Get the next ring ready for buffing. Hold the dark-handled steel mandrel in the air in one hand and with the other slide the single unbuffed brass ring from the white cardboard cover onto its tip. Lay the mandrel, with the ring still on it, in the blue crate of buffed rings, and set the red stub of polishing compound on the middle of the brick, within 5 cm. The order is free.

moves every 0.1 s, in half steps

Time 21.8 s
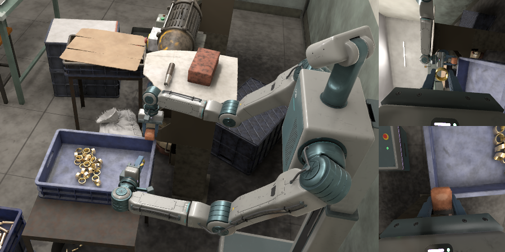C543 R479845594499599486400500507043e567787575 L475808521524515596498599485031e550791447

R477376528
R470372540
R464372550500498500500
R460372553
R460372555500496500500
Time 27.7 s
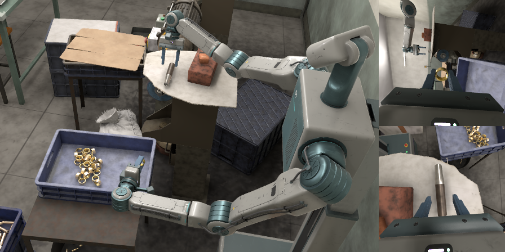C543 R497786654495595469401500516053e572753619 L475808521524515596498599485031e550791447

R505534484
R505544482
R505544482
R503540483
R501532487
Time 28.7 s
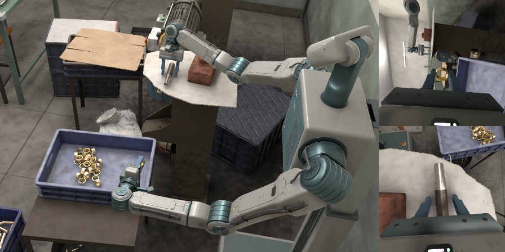C543 R498798650495595470401500516053e575760616 L475808521524515596498599485031e550791447

R502500497500500500460
R502500497500500500460
hold
R502500497500500500461
hold
hold
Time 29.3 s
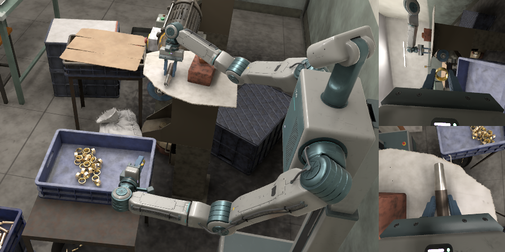C543 R498798650495595470401500516029e575760616 L475808521524515596498599485031e549791447

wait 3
R501488498
R500474496
R497452493501502506500
R495428485501504510500
R486418455501506517500
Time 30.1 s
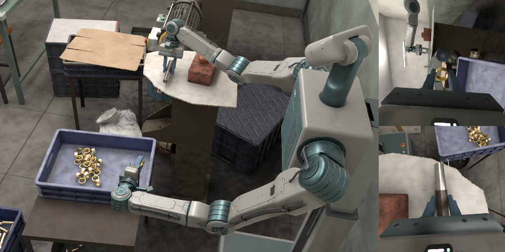C543 R496792649492595470402497517029e576760617 L474809521524515596498599485031e550791447

R475420423500506519500
R465442395498504518500
R457464381495504511500
R455484372495502508500
R454490370494502506500
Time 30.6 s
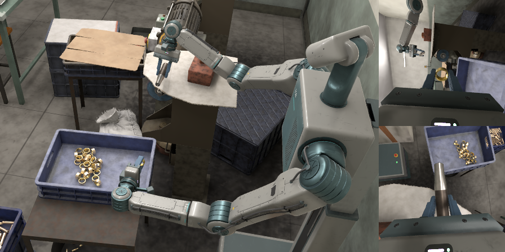C543 R488784627482593469403488520029e576766613 L474809521524515596498599485031e550791447

R457492369494502506500
R460494368494502506500
R464498369494500506500
R466506370496500507500
R471514370496502507500
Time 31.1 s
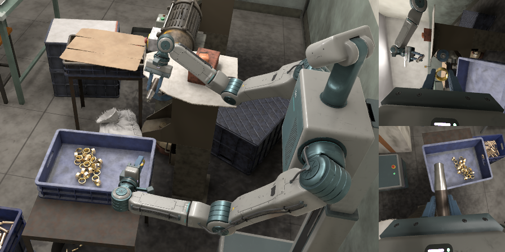C543 R479785599478591466404485522029e570775599 L475808521524515596498599485031e550791447

R477524372496502507500
R486536376496504507500
R497550380496502510500
R512566391496504510500
R521578402496504510500
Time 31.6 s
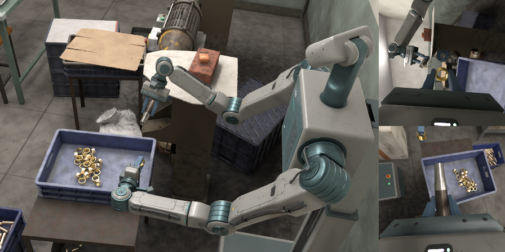C543 R477797574472589465405480525029e571787581 L474809521524515596498599485031e550791447

R531586413496504510500
R533588417496502510500
R528576414496502510500
R520558411
R508528420
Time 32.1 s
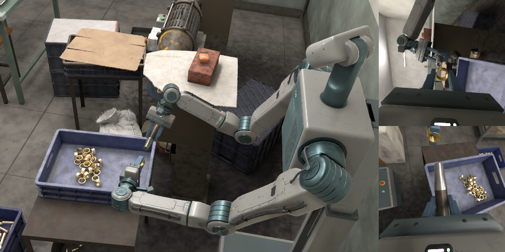C543 R482815556466587463407475527029e584800565 L475808521524515596498599485031e550791447

R500506436499500502500
R498492461
hold
R502492497
R503492499499500502500
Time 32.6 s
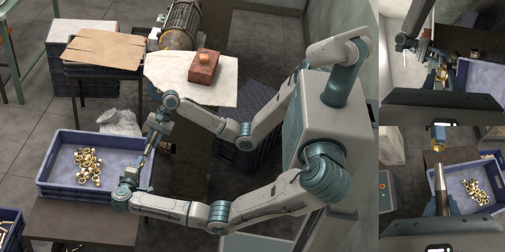C543 R481816550466586463407475527029e584801557 L474808521524515596498599485031e550791447

hold
hold
hold
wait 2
L509500513
L513502527
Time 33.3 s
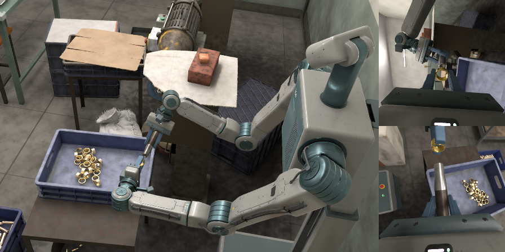C543 R481816549465586463407475527029e584801557 L475809522524515596498599485031e550791447

L518504539
L517504541
L514502535
L511502528
L509500523
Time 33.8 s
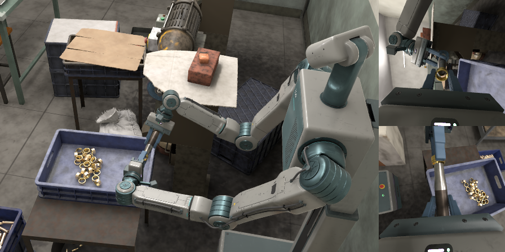C543 R481816550465586463407475527029e584801557 L477810530524515596498599485031e551790452

L508500524
L511500528
L512500534
L512500534
L511500531
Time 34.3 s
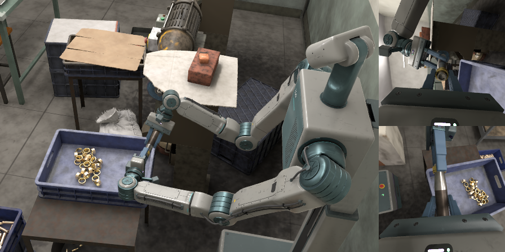C543 R481816550465586463407475527029e584801557 L479811536524515596498599485031e552789456

L509500523
hold
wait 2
L505496503500500500525
hold
hold
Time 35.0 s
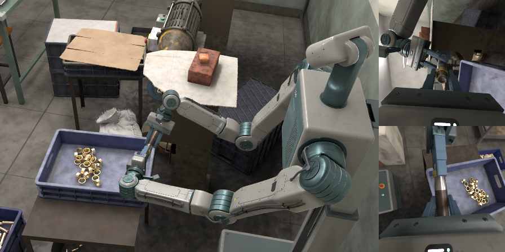C543 R481816550465586463407475527029e584801557 L479812538524515596498599485031e552789457

hold
L502496494
L498494480
R502492501 L494490461
R503496511498506499500 L487486435
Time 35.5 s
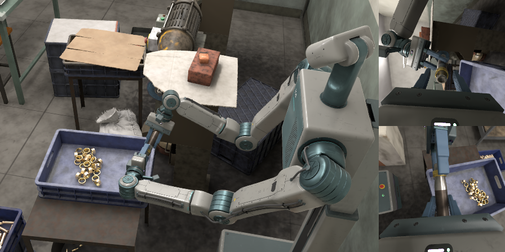C543 R481816550465586463407475527029e584801557 L479811536524515596498599485056e552789456

R499506523499512497500 L482484416
R481526530500522493500 L483484418
R458548530499532490500 L488488433
R433566524497538486500 L494490461
R416578518498542485500
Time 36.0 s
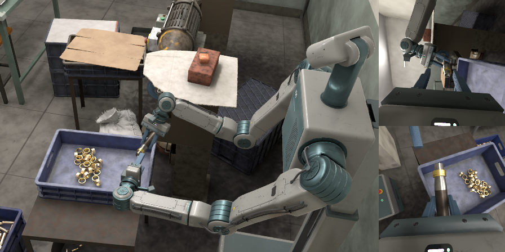C543 R475824555465588468412480543029e581800558 L475809521524515596498599485056e550791448

R408576511498544485500
R411572506498544485500
R434570499497544486500
R461576494497544486500 L504496498
R484592492497544486500
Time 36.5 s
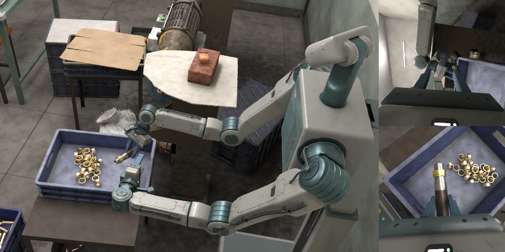C543 R458842557467592477428492569029e567792554 L475809521524515596498599485056e550791447

R496606495499544487500
R503614499500542486500
R506610499499538487500
R504588498497530489500
R506566499499522494500
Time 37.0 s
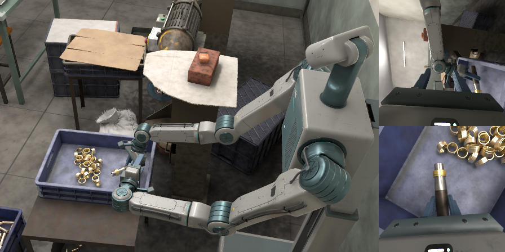C543 R458867556471595485451499587029e560787552 L475809521524515596498599485056e550791447

R503540499499512497500
R503530499501506498523
R503514499
hold
hold
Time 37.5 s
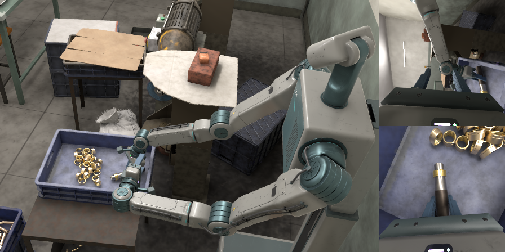C543 R457873556472595487456500590029e554782553 L475809521524515596498599485056e550791447

hold
hold
hold
hold
R507486497
R507470497
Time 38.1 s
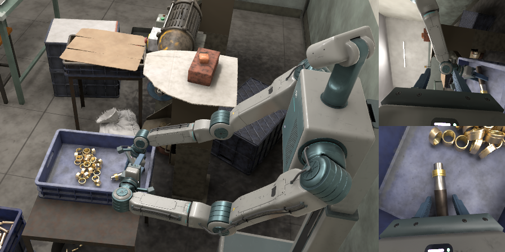C543 R457873556472595486456500590052e555783552 L475809521524515596498599485056e550791447

R504440498
R503414499
R501392498
R503382499
R503384499
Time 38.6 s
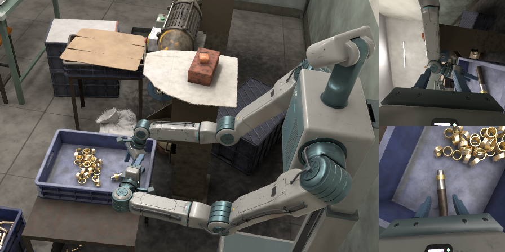C543 R457856556472595487456500590052e562789551 L475809521524515596498599485056e550791447

R500392500
R500414500
R500436500
R501464498
R501482498
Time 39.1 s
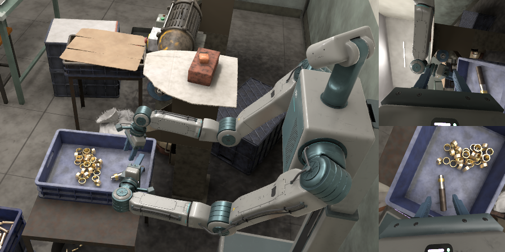C543 R457839556472595487456500590052e563790551 L475809521524515596498599485056e550791447

hold
hold
hold
hold
hold
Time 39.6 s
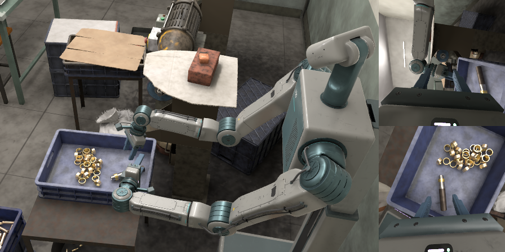C543 R457839556472595486456500590052e563790551 L475809521524515596498599485056e550791447

hold
hold
hold
hold
hold
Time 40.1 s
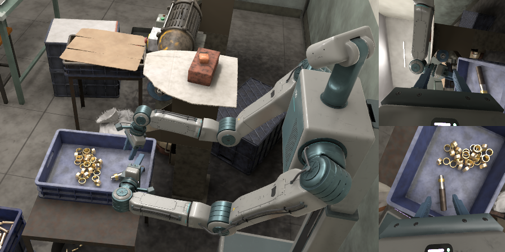C543 R457839556472595486456500590052e563790551 L475809521524515596498599485056e550791447

done
